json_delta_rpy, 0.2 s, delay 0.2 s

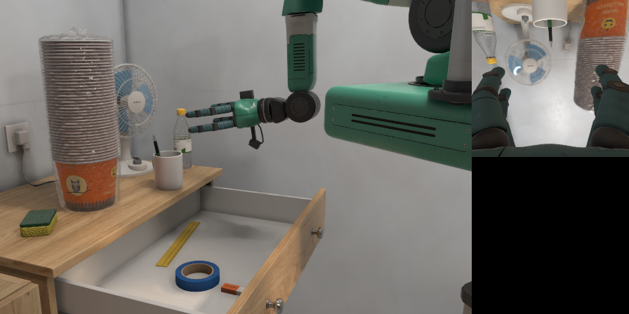R 634 147 327, 76 63 -16, -64 77 0, 126, tips 19 -74 147, 18 74 147, -18 74 147, -18 -74 147. Camera -362 634 496, 84 -49 -24, -50 -87 0

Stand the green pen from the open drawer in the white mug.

{}
